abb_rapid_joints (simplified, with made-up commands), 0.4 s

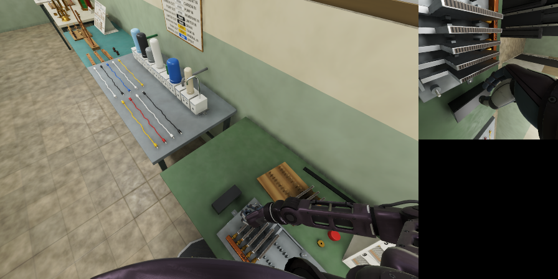R joints 43 59 -107 108 71 -14 -122, 294 -138 101, 63 36 -69, -74 54 -39, 16, tips 13 25 104, 20 53 105, 5 54 105, -9 34 55, -18 32 50. Torso joints 903. Base. Camera 124 1 795, 59 4 -80, 6 -100 0
MoveAbsJ [42.7,59.5,-106.5,107.8,71.0,-14.3,-122.4], v10, fine, tool0;
g_MoveTo 16.0;
Set_thumb [12.8,24.8,104.3];
Set_index [19.6,53.0,105.1];
Set_middle [5.5,53.8,105.0];
Set_ring [-8.5,34.1,55.1];
Set_little [-18.1,32.4,50.2];
Set_torso [903.1];
Set_base [0.0,0.0,0.0];

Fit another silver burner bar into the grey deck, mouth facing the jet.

MoveAbsJ [11.7,62.9,-72.1,103.0,55.8,-3.4,-94.1], v400, fine, tool0;
Set_thumb [12.9,25.3,104.4];
Set_index [19.6,52.7,105.1];
Set_middle [5.0,53.4,105.0];
Set_ring [-8.6,34.2,55.0];
Set_little [-17.6,32.3,50.5];
